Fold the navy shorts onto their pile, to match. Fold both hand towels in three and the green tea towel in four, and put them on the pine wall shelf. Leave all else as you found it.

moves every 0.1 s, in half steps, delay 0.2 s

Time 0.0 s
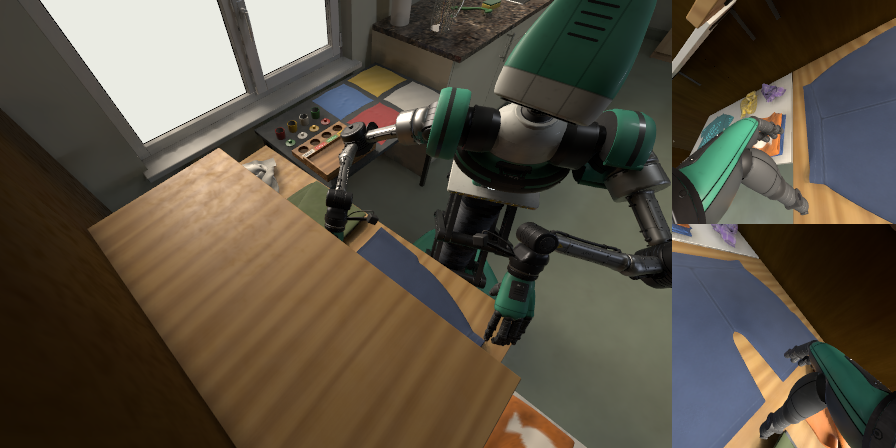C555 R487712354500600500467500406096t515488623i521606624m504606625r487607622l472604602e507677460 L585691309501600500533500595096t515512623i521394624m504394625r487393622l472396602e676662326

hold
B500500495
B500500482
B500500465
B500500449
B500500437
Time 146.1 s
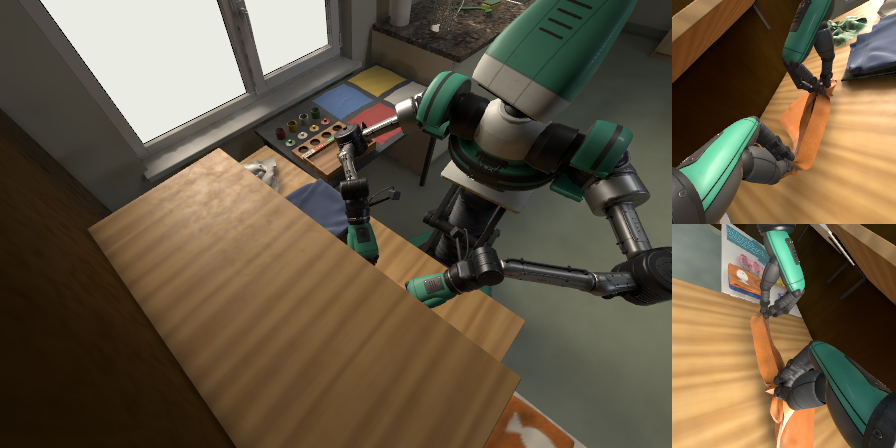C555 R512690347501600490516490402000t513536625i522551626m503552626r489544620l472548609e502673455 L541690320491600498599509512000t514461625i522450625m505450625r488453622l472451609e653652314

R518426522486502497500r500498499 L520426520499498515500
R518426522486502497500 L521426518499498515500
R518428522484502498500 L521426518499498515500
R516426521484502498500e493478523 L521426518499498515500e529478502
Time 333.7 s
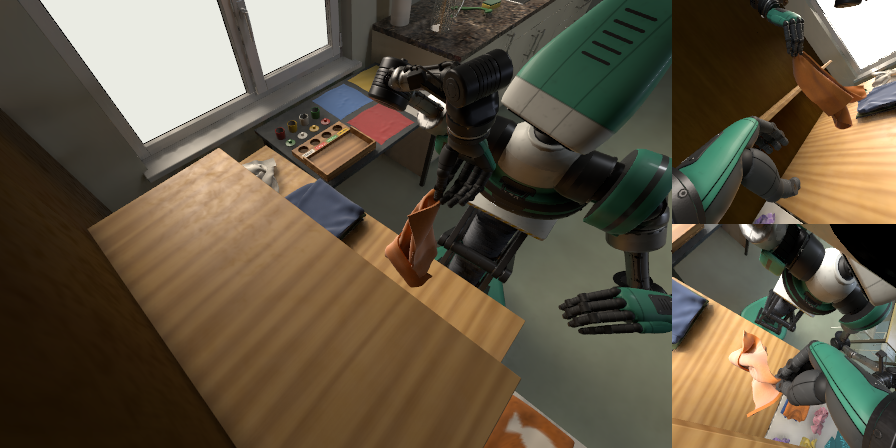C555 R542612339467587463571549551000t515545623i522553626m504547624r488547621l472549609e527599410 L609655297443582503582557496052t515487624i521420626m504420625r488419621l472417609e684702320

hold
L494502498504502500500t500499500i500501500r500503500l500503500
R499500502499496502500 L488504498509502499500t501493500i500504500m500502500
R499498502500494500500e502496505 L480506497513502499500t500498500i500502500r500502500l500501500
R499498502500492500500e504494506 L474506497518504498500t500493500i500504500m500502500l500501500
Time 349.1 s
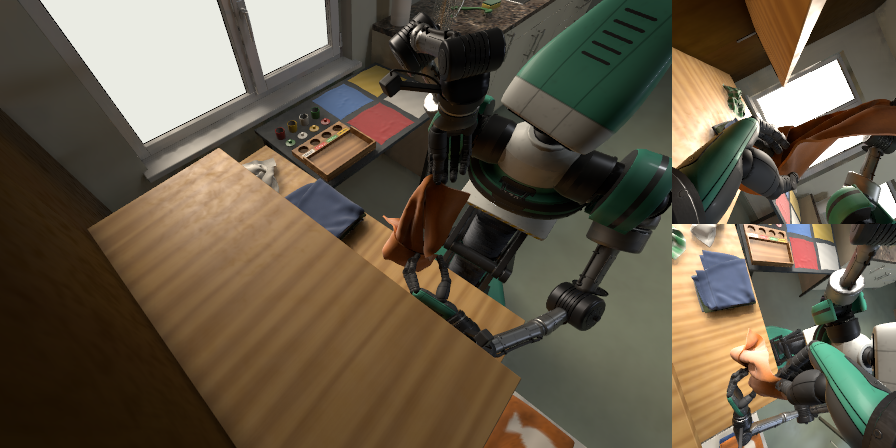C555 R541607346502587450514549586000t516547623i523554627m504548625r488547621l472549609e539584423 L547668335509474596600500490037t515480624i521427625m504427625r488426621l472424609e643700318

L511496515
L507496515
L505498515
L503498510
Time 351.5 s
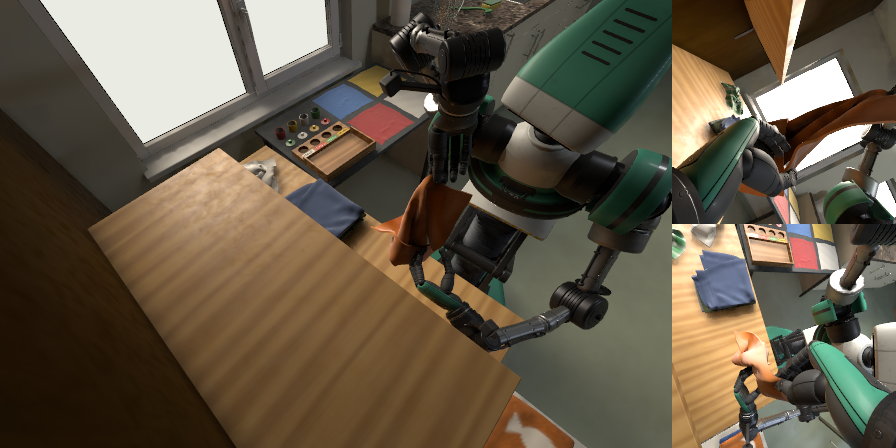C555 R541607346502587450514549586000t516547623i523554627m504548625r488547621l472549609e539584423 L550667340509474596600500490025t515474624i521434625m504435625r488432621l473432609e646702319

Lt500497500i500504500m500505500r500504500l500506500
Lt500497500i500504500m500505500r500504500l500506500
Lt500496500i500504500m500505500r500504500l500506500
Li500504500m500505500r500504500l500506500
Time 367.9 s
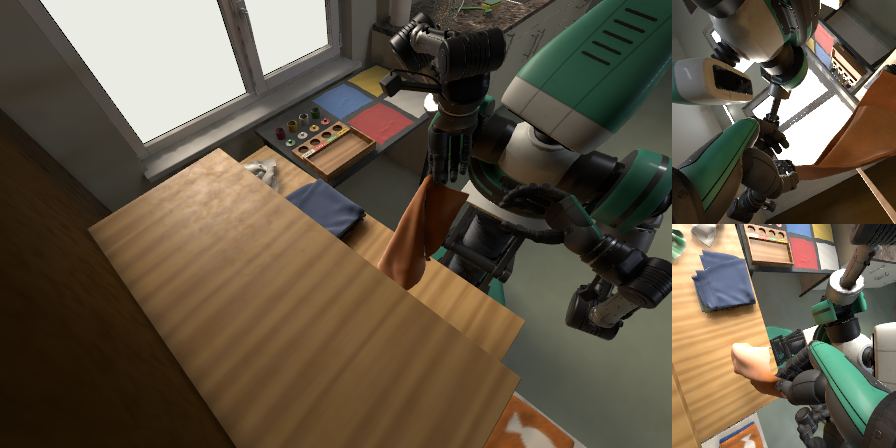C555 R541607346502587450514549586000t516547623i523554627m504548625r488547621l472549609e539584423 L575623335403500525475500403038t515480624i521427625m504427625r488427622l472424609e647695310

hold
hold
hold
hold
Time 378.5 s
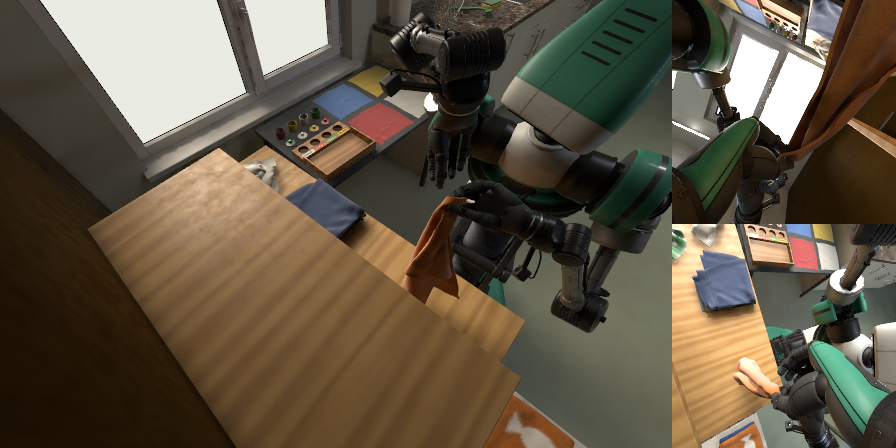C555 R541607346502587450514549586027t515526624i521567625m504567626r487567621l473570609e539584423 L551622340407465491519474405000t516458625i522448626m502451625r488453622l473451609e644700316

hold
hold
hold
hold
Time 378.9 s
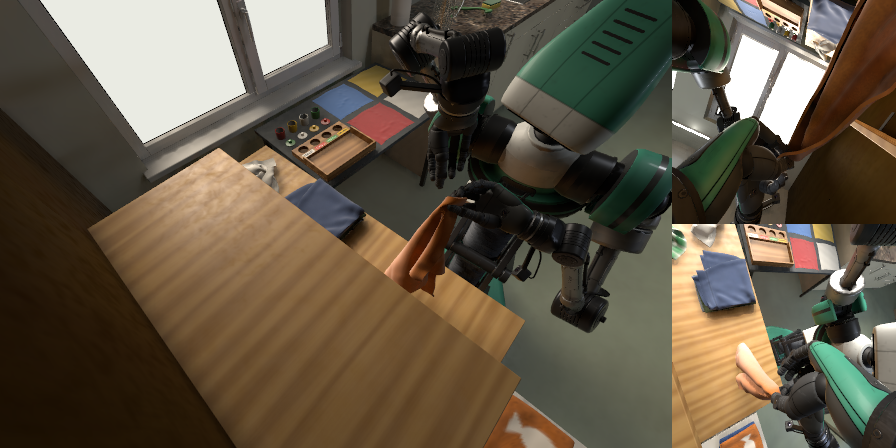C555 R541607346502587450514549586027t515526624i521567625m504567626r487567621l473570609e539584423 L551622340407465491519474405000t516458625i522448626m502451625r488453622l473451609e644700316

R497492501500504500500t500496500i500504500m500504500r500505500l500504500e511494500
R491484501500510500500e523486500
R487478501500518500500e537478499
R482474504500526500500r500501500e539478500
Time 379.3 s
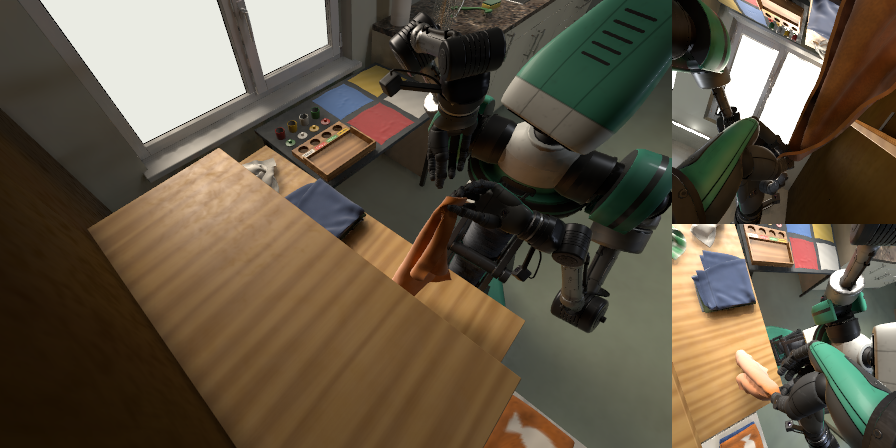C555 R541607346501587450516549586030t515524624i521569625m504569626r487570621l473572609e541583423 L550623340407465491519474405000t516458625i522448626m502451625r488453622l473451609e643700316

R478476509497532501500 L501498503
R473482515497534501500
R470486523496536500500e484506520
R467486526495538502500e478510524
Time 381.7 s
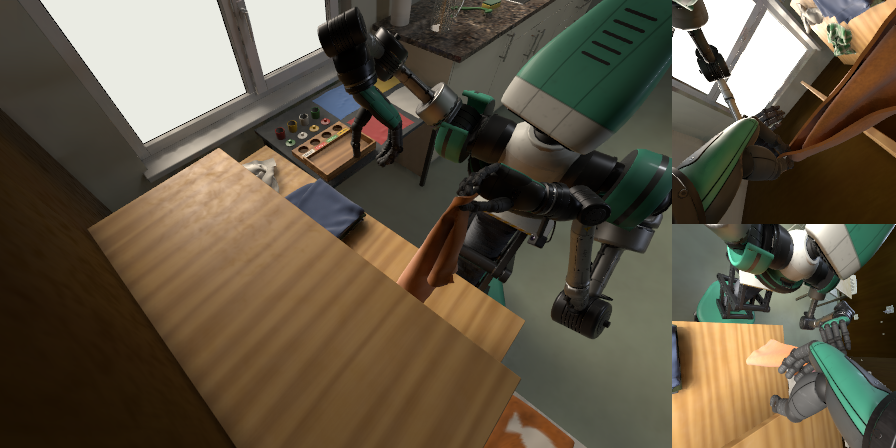C555 R509610366471590468596527490034t515522624i521571625m504571626r487572621l473574609e522602447 L552613333415479451551490415000t516458625i522447626m502451625r488453622l473451609e636688308

R486516508486532491500e481544533 L504486489506490496500
R487516506486532491500e484546532 L504486489505492498500
R485518505486530491500e486546531 L504486489507492498500
R485518505487530489500e489544530 L504486489507492498500
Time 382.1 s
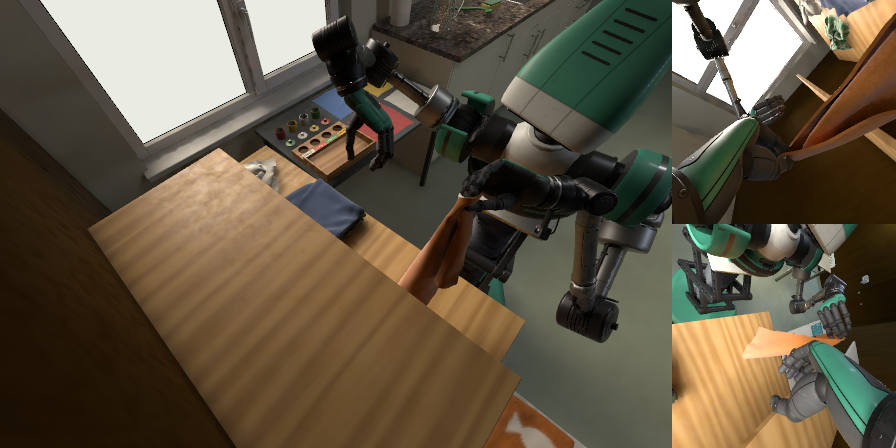C555 R506613368471590467593518467034t515522624i521571625m504571626r487572621l473574609e518611454 L553610330418483445557492418000t516458625i522447626m502451625r488453622l473451609e634683306

R487518506487532489500e491546531 L504486489505492498500e493476489
R488520504486532491500e493548529 L504486489506492496500e500472483
R488520504486532491500e494546528 L507486488506492496500e503468482
R488520504488532491500e498544527 L507484488507492498500e502470484
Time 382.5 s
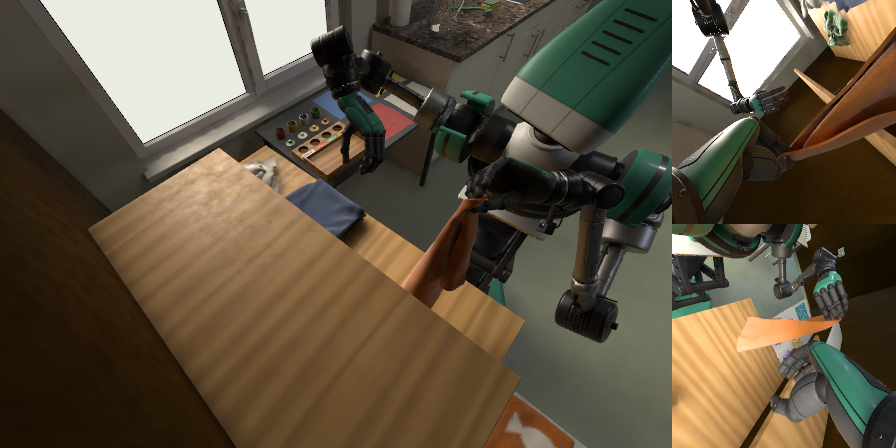C555 R503617368470589466584507446034t515522624i521571625m504571626r487572621l473574609e516620460 L554607328421487440561495421000t516458625i522447626m502451625r488453622l473451609e632679304

R489520502489532489500 L505486487505490498500
R489520500487530489500 L505486487505490498500
R489520500486530491500 L505486487505492498500
R489522500486532491500 L507486486507492498500
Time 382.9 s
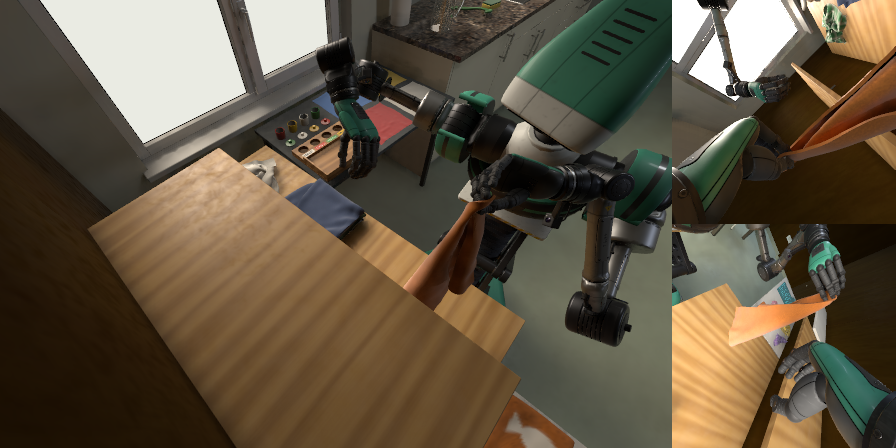C555 R500622369469588465570496428034t515522624i521571625m504571626r487572621l473574609e516628466 L555605325425492434566497425000t516458625i522447626m502451625r488453622l473451609e632673301

R492520499486532491500 L507486486508492496500
R493520497487532489500 L507486486505492498500
R493520497488528491500 L505488487505492498500
R495518496490524492500 L505488487505492498500
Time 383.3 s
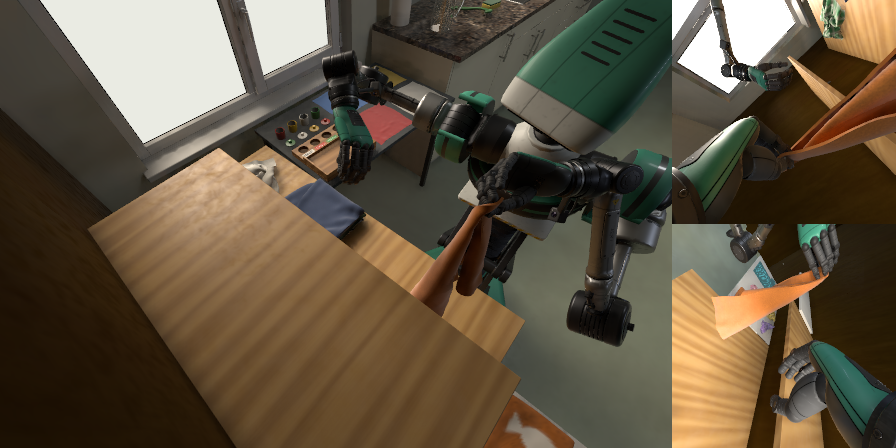C555 R498626368467587464552484416034t515522624i521571625m504571626r487572621l473574609e518635471 L556602322429496430570499429000t516457625i522447626m502451625r488453622l473451609e630670301

R497514497491518495500 L504490491
R499508497495514496500 L503494493503496499500
R500504500497508497500
hold
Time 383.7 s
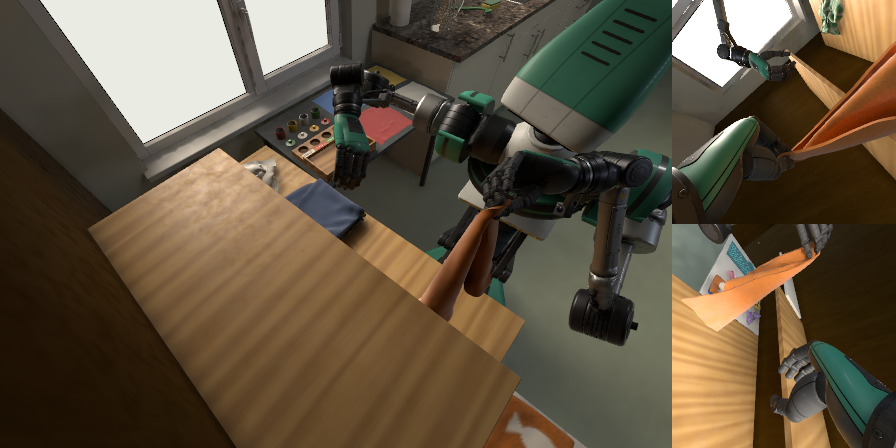C555 R497629368466587463537476410034t515522624i521571625m504571626r487572621l473574609e519639474 L557601319432499427573500432000t516457625i522447626m502451625r488453622l473451609e629667300

hold
hold
hold
L502498501 B499499500
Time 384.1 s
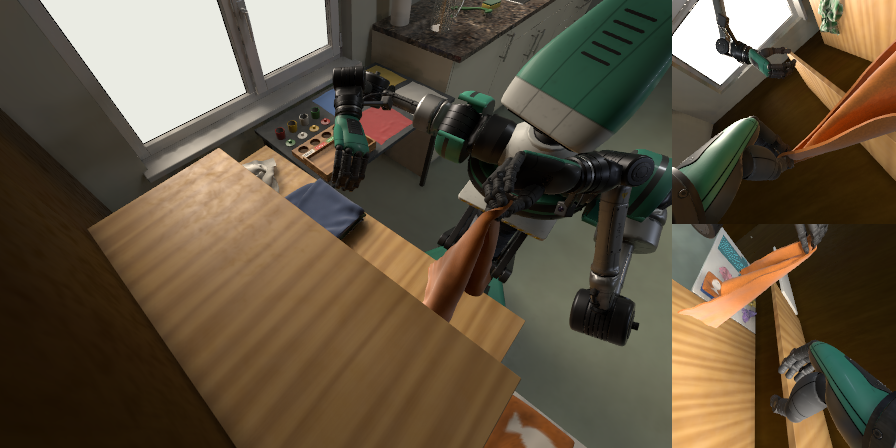C555 R497630368466587463534475409034t515522624i521571625m504571626r487572621l473574609e519640474 L557600319432500426574500432000t516457625i522447626m502451625r488453622l473451609e629667300

B494496499
B484491498
B474486496
B466481495
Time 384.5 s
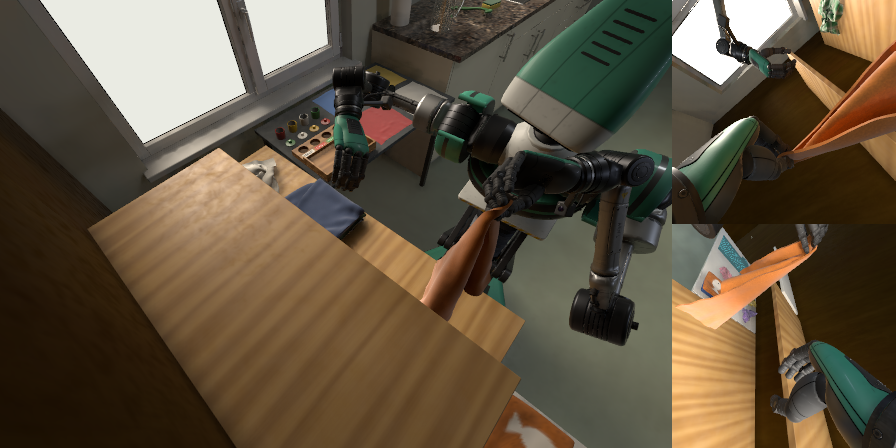C555 R497630369466587464534475409034t515522624i521571625m504571626r487572621l473574609e520640477 L557601320432500427573500432000t516457625i522447626m502451625r488453622l473451609e630667303

B459477494
B454475493
B453474493
B454474493
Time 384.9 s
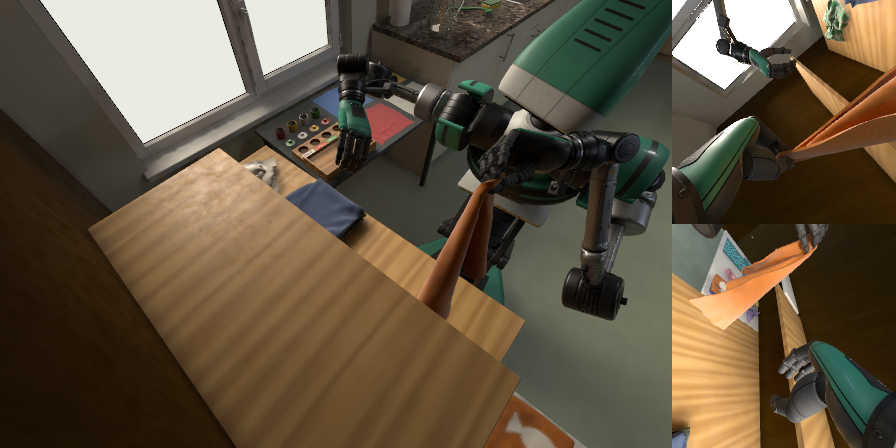C555 R500630388466587464533475409034t515522624i521571625m504571626r487572621l473574609e525639497 L559600338431500428572500431000t516457625i522447626m502451625r488453622l473451609e631667321

R501500498 B456475494
B461478494
B468482495
B477488496
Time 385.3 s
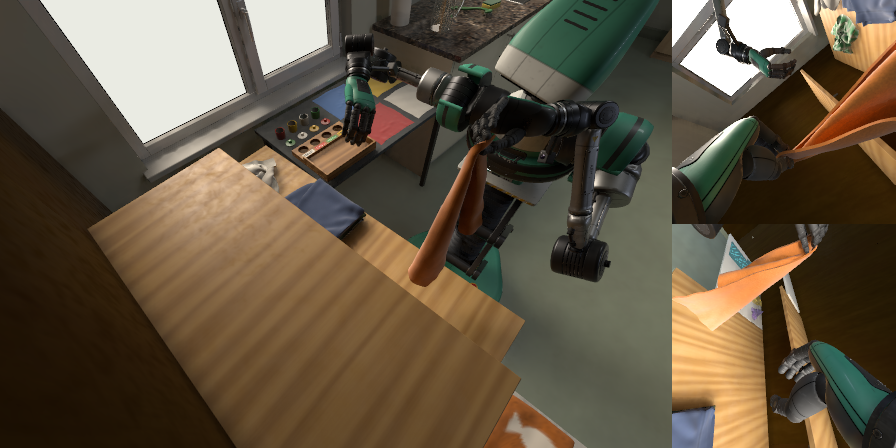C555 R503630411465587464531475408034t515522624i521571625m504571626r487572621l473574609e530640519 L562600361430499429571500430000t516457625i522447626m502451625r488453622l473451609e634667341

B487493498
hold
hold
hold
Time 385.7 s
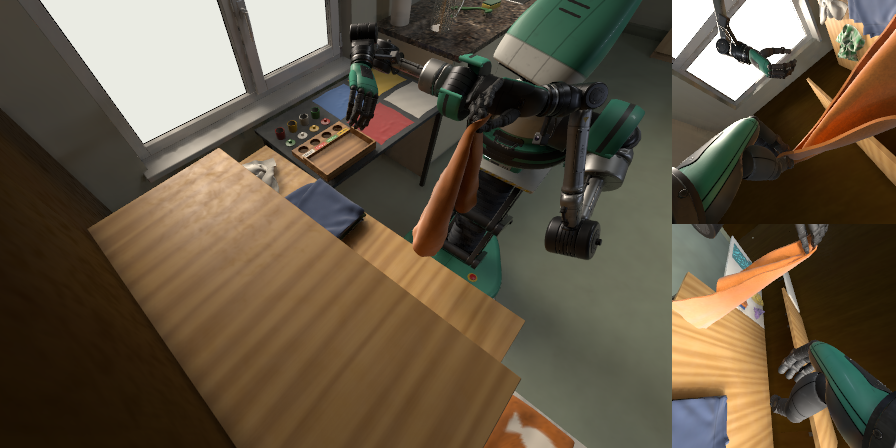C555 R505629422465586464530474408034t515522624i521571625m504571626r487572621l473574609e532640527 L564600371429499429571500429000t516457625i522447626m502451625r488453622l473451609e635667348

hold
hold
hold
hold
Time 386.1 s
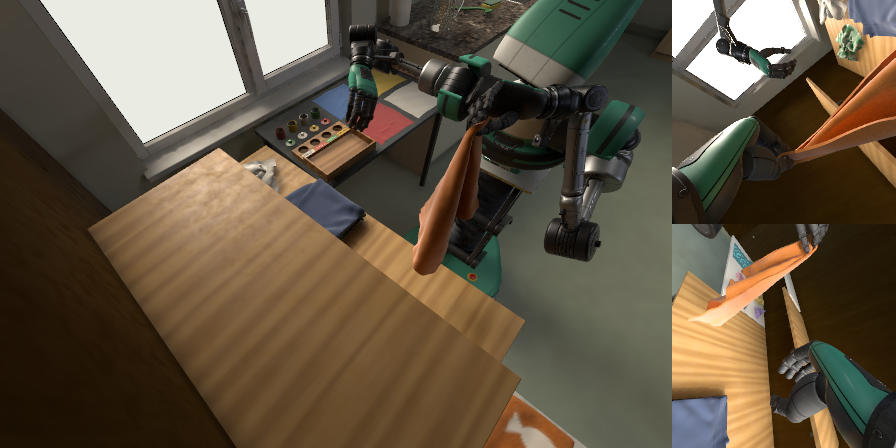C555 R505630421465587465530475408034t515522624i521571625m504571626r487572621l473574609e532640527 L563600370429500429571500429000t516457625i522447626m502451625r488453622l473451609e635667348

hold
hold
hold
hold
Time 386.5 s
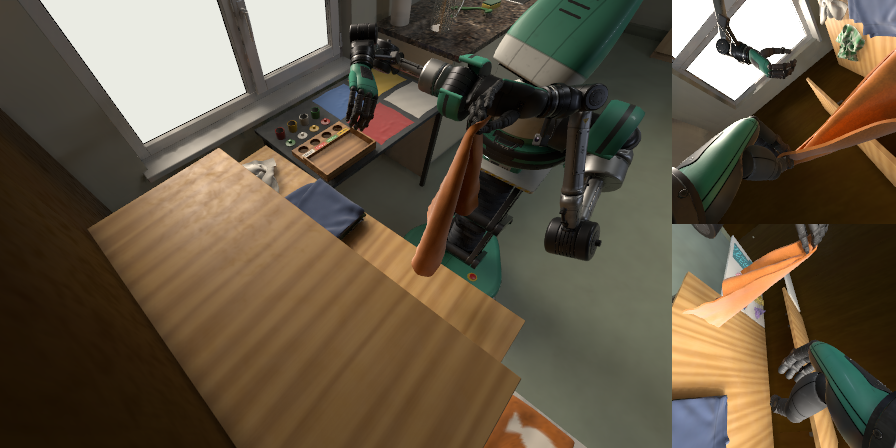C555 R505630421465587465530475408034t515522624i521571625m504571626r487572621l473574609e532640527 L563600370429500429571500429000t516457625i522447626m502451625r488453622l473451609e635667348

hold
hold
hold
hold
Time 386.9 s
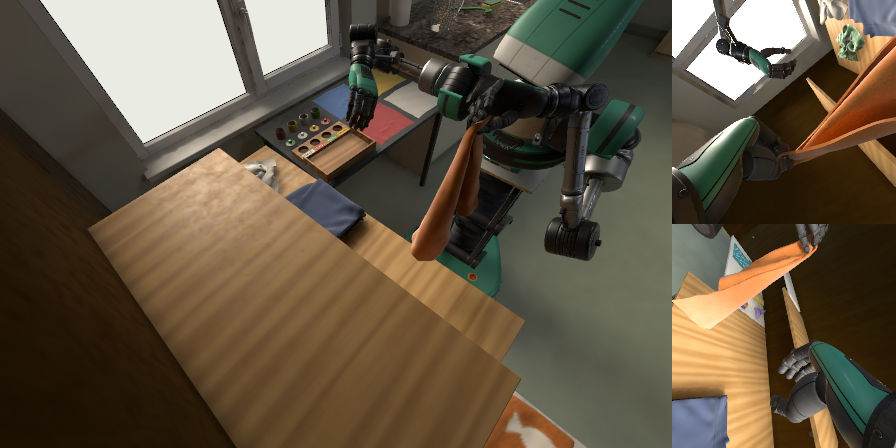C555 R505630421465587465530475408034t515522624i521571625m504571626r487572621l473574609e532640527 L563600370429500429571500429000t516457625i522447626m502451625r488453622l473451609e635667348

hold
hold
hold
hold
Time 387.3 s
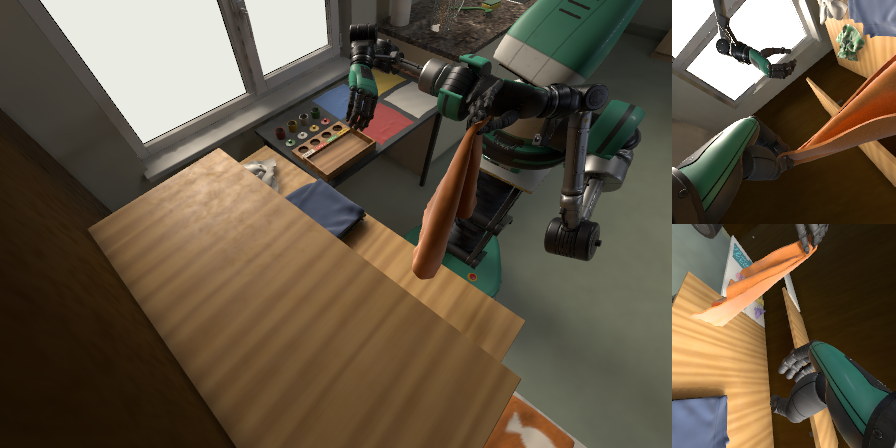C555 R505630421465587465530475408034t515522624i521571625m504571626r487572621l473574609e532640526 L563600370429500429571500429000t516457625i522447626m502451625r488453622l473451609e635667348

hold
hold
hold
hold
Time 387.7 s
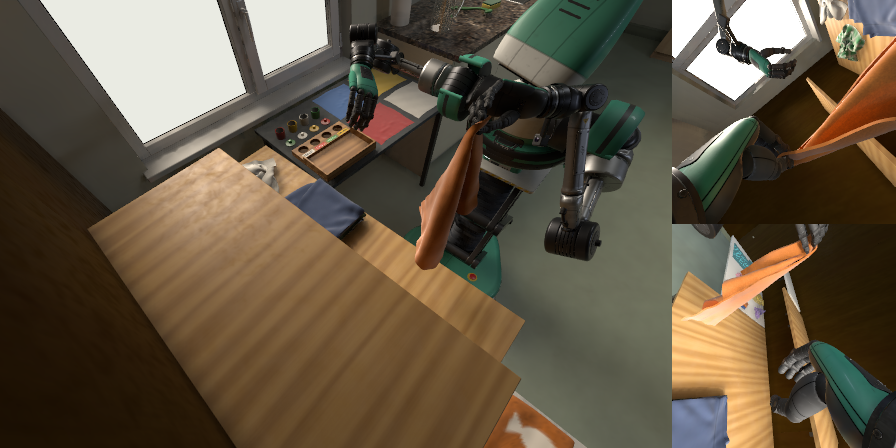C555 R505630421465587465530475408034t515522624i521571625m504571626r487572621l473574609e532640527 L563600370429500429571500429000t516457625i522447626m502451625r488453622l473451609e635667348

hold
hold
hold
hold
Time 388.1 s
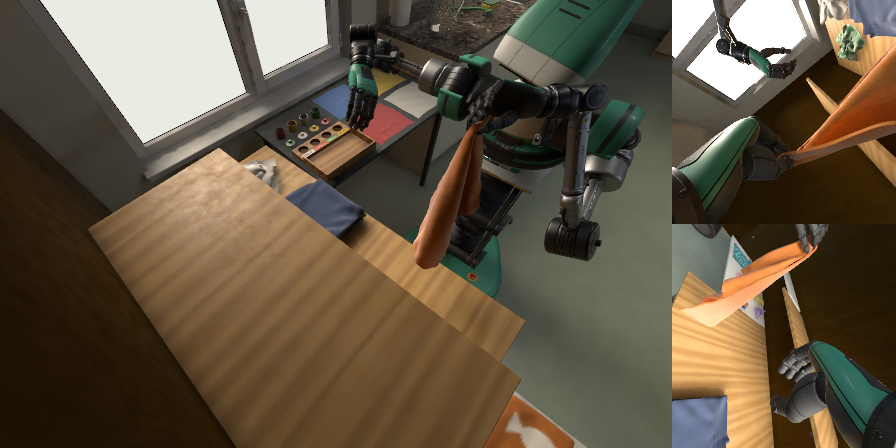C555 R505630421465587465530475408034t515522624i521571625m504571626r487572621l473574609e532640527 L563600370429500429571500429000t516457625i522447626m502451625r488453622l473451609e635667348

hold
hold
hold
hold
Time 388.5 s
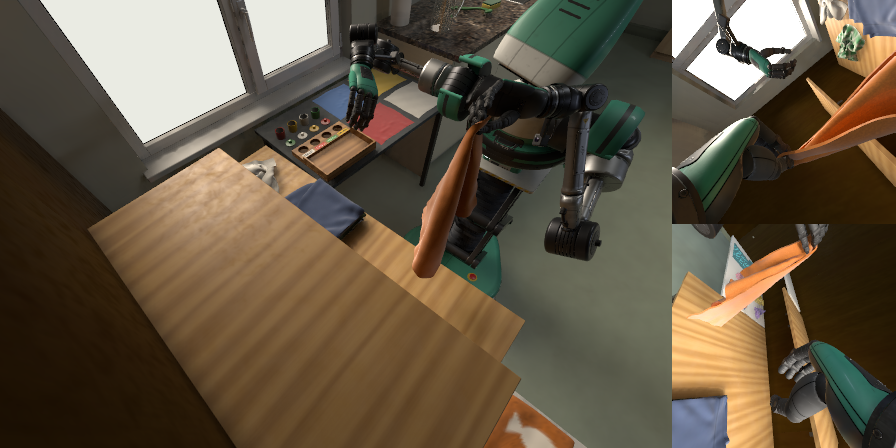C555 R505630421465587465530475408034t515522624i521571625m504571626r487572621l473574609e532640527 L563600370429500429571500429000t516457625i522447626m502451625r488453622l473451609e635667348

hold
hold
hold
hold
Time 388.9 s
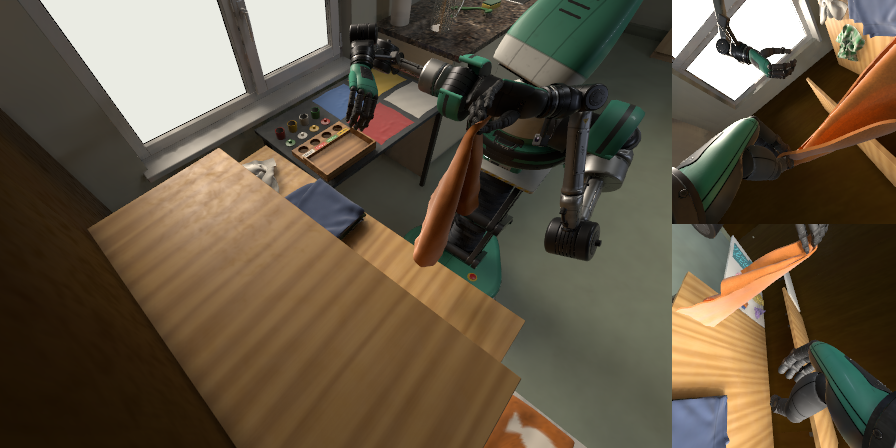C555 R505630421465587465530475408034t515522624i521571625m504571626r487572621l473574609e532640527 L563600370429500429571500429000t516457625i522447626m502451625r488453622l473451609e635667348

hold
hold
hold
hold
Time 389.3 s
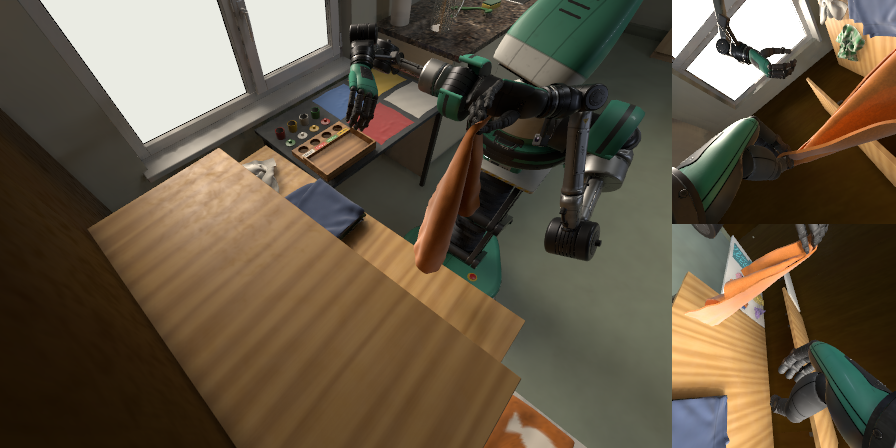C555 R505630421465587465530475408034t515522624i521571625m504571626r487572621l473574609e532640527 L563600370429500429571500429000t516457625i522447626m502451625r488453622l473451609e635667348

hold
hold
hold
hold
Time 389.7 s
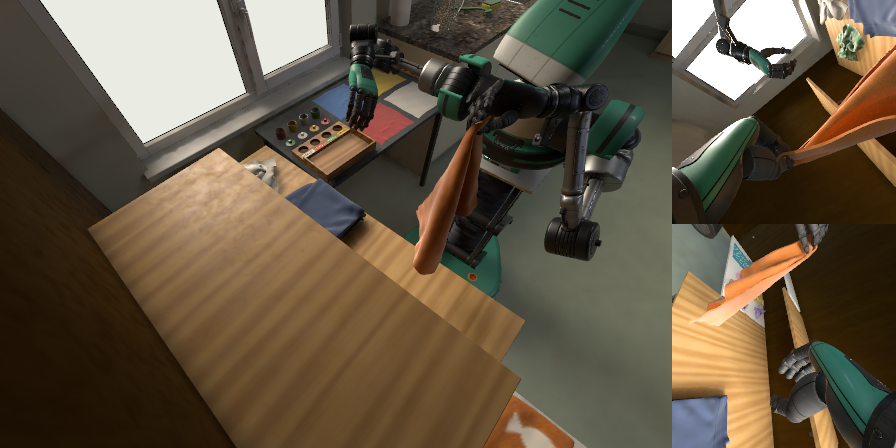C555 R505630421465587465530475408034t515522624i521571625m504571626r487572621l473574609e532640527 L563600370429500429571500429000t516457625i522447626m502451625r488453622l473451609e635667348

hold
hold
hold
hold
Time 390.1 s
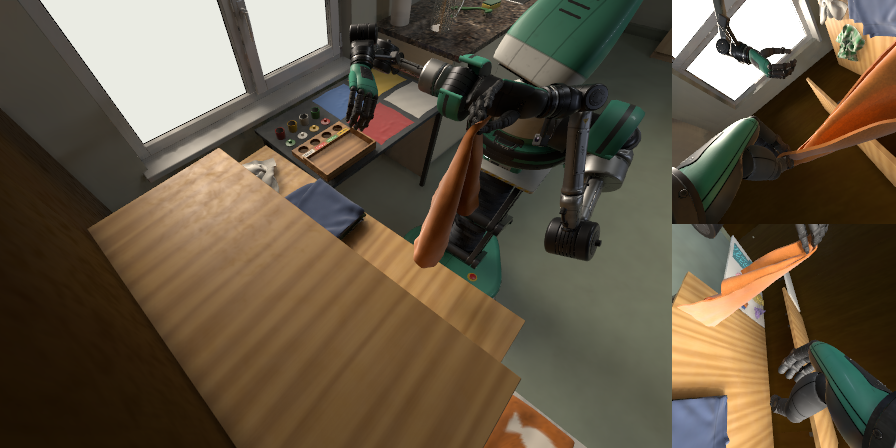C555 R505630421465587465530475408034t515522624i521571625m504571626r487572621l473574609e532640527 L563600370429500429571500429000t516457625i522447626m502451625r488453622l473451609e635667348

hold
hold
hold
hold
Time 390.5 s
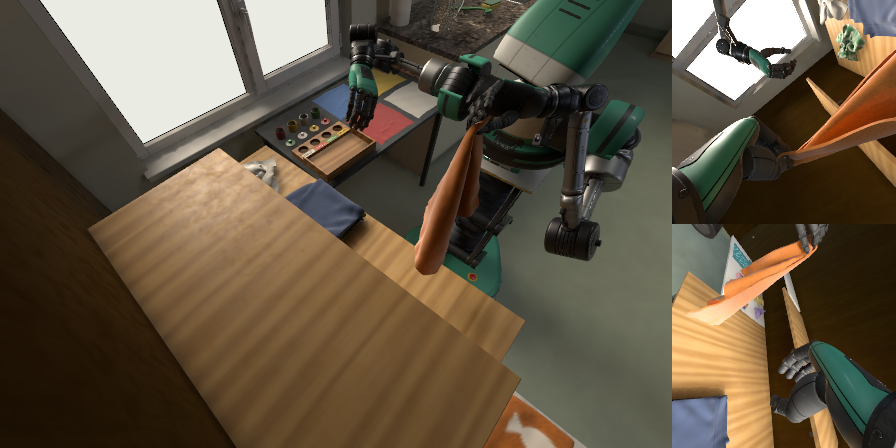C555 R505630421465587465530475408034t515522624i521571625m504571626r487572621l473574609e532640527 L563600370429500429571500429000t516457625i522447626m502451625r488453622l473451609e635667348

hold
hold
hold
hold
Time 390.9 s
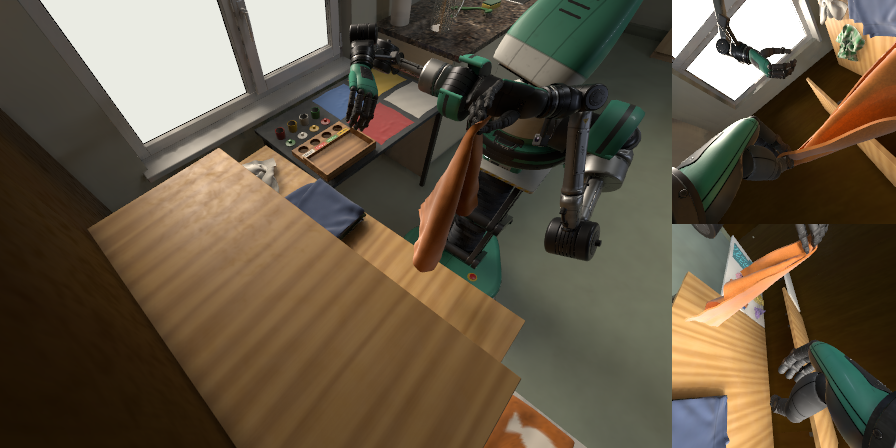C555 R505630421465587465530475408034t515522624i521571625m504571626r487572621l473574609e532640527 L563600370429500429571500429000t516457625i522447626m502451625r488453622l473451609e635667348

hold
hold
hold
hold
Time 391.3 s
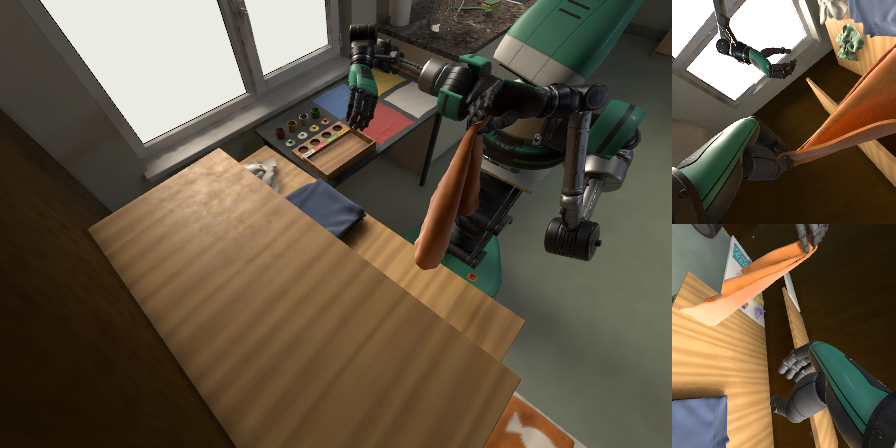C555 R505630421465587465530475408034t515522624i521571625m504571626r487572621l473574609e532640527 L563600370429500429571500429000t516457625i522447626m502451625r488453622l473451609e635667348

hold
hold
hold
hold
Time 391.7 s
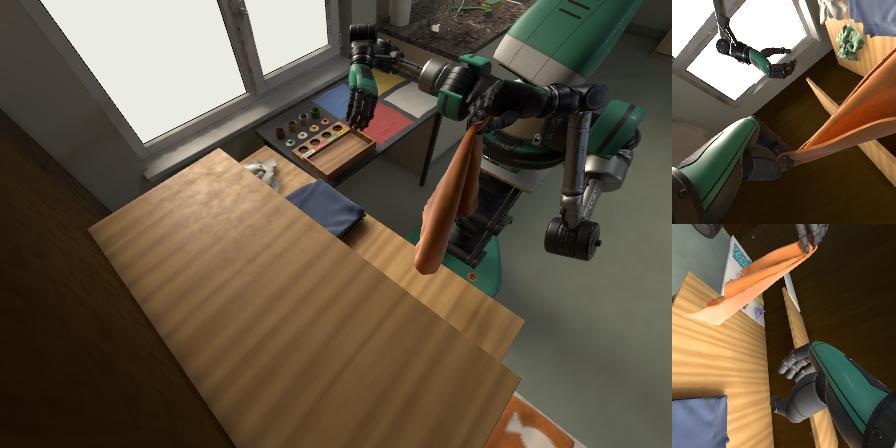C555 R505630421465587465530475408034t515522624i521571625m504571626r487572621l473574609e532640527 L563600370429500429571500429000t516457625i522447626m502451625r488453622l473451609e635667348

hold
hold
hold
hold
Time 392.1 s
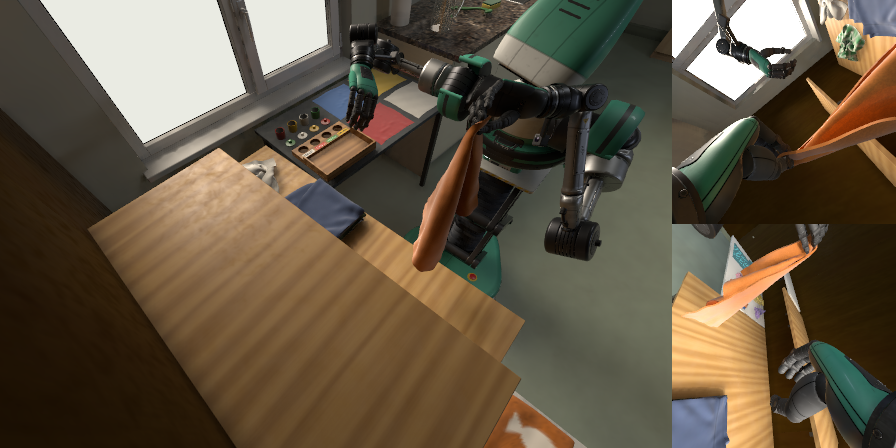C555 R505630421465587465530475408034t515522624i521571625m504571626r487572621l473574609e532640527 L563600370429500429571500429000t516457625i522447626m502451625r488453622l473451609e635667348

hold
hold
hold
hold
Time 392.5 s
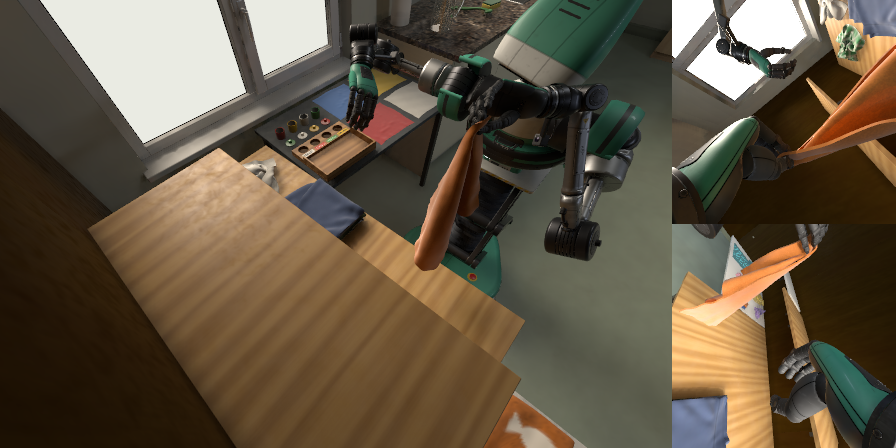C555 R505630421465587465530475408034t515522624i521571625m504571626r487572621l473574609e532640527 L563600370429500429571500429000t516457625i522447626m502451625r488453622l473451609e635667348

hold
hold
hold
hold
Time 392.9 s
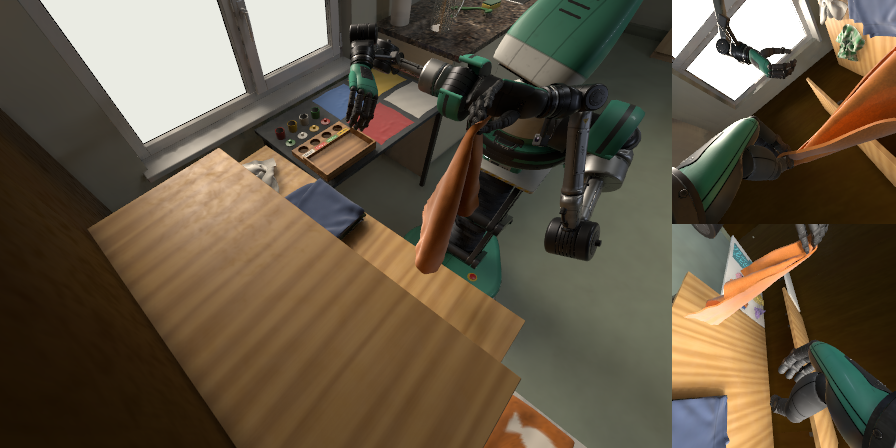C555 R505630421465587465530475408034t515522624i521571625m504571626r487572621l473574609e532640527 L563600370429500429571500429000t516457625i522447626m502451625r488453622l473451609e635667348

hold
hold
hold
hold
